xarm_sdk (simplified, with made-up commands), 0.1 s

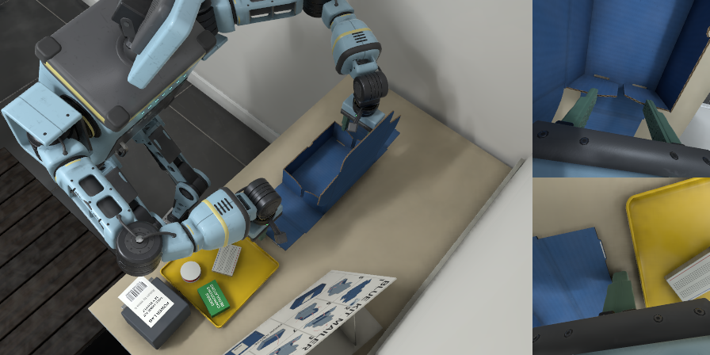R 505 -39 17, 1 0 -100, -10 -99 -1, 0. L 546 360 82, 0 1 -100, -100 6 0, 70. Base. Camera 851 -546 1330, -29 43 -86, 80 60 3
right.set_servo_cartesian([505.0, -39.2, 17.1, -179.7, -0.4, -5.8])
right.set_gripper_position(0)
left.set_servo_cartesian([546.2, 359.8, 82.4, 179.9, 0.4, -93.7])
left.set_gripper_position(539)
base.move(0.0, 0.0, 0.0)

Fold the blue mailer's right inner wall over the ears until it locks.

right.set_servo_cartesian([507.0, -38.1, 8.1, -179.7, -0.2, -5.7])
left.set_servo_cartesian([546.5, 361.9, 63.5, 178.2, 0.5, -93.5])
left.set_gripper_position(554)
